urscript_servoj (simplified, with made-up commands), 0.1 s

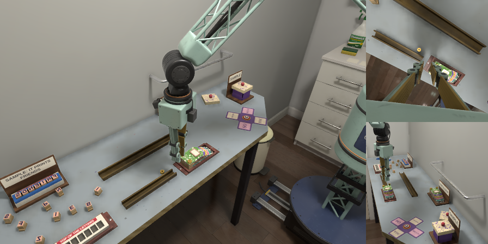R joints 32 55 83 0 43 37, 795 -488 91, -1 0 -100, -94 -35 1, 25. Torso joints 158. Camera 1249 4 726, -56 -58 -59, -72 69 1
servoj([0.5665, 0.9565, 1.4399, -0.0075, 0.7491, 0.6525])
rq_move(218)
set_torso([0.158])

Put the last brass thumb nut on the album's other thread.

servoj([0.5707, 1.0280, 1.3141, 0.0026, 0.7927, 0.7632])
